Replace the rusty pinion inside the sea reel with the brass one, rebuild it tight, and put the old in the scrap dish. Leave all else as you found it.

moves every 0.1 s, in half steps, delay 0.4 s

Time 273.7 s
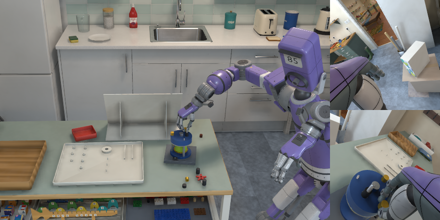C528 R532754688501600500403501475009t514535624i524558625m505559624r490544555e609695745 L605691516500600500583500556096t515512623i521394624m504394625r487393622e677690503

hold
hold
hold
Rt502508498i499495498m500497499
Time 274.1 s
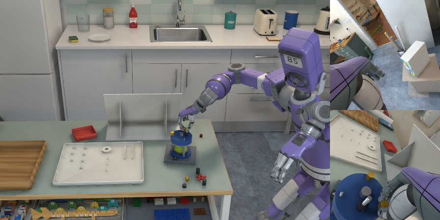C528 R531754688500600500408500540009t515535624i524558625m505559624r490544555e600699740 L605691516500600500583500556096t515512623i521394624m504394625r487393622e678690503

Rt501503500i500498500m500499500
Rt500499500i500501500m500501500
R501500498t500499500i500501500m500501500
R495500493t500498500i500502500m500502500
R490500484t500498500i500502500m500503500
R499500470500500500500t500496500i500504500m500504500
R515498470m500503500
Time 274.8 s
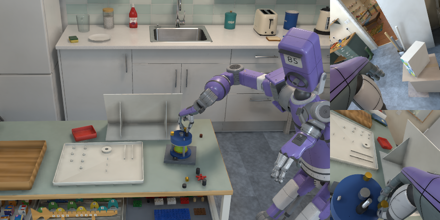C528 R531754688500600500410500544010t515534624i524558625m505559625r490544555e598700739 L605691516500600500583500556096t515512623i521394624m504394625r487393622e677690503

R530500506m500501499
R532500543m500496498
R509502549m499491497
R483502529m499490497
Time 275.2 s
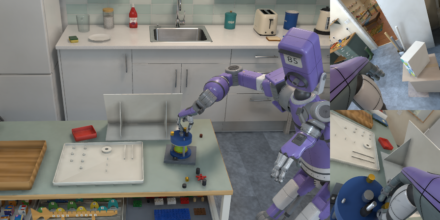C528 R531754685500600500410500544017t515531624i524561625m505564625r490544555e596701737 L605691516500600500583500556096t515512623i521394624m504394625r487393622e677690503

R469502491i497492498m500497499
R471500461i499497499m500500501
R494500454i500501500m501502501r500498504
R522500471m501502501r500499505
